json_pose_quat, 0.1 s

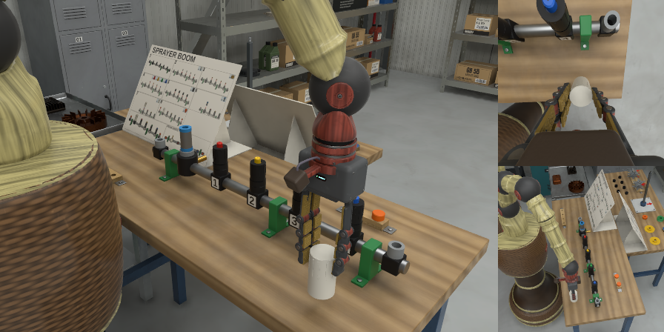R 426 -367 110, 0 0 -100, 22 -98 0, 44. Base. Camera -4 -799 558, 50 75 -43, 83 -55 0
{"arm": {"position": [0.426, -0.367, 0.110], "rotation": [0.000, -0.994, -0.109, 0.002], "gripper": 0.044}, "base": [0.000, 0.000, 0.000]}

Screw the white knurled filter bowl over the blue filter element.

{"arm": {"position": [0.428, -0.331, 0.129], "rotation": [0.003, -0.994, -0.109, 0.003], "gripper": 0.035}}
